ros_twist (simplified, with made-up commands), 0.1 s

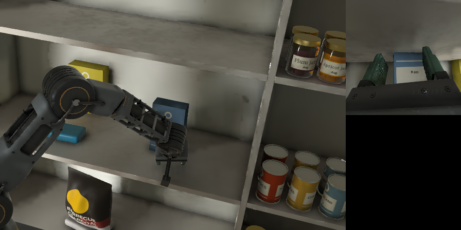R 522 -320 36, 62 12 -78, -29 95 -8, 66. Camera -536 -550 760, 86 19 -46, 27 -96 9

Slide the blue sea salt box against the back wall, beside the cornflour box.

twist: {linear: {x: 0.091, y: -0.001, z: -0.006}, angular: {x: 0.00, y: 0.00, z: 0.00}}
gripper: {position: 0.066}
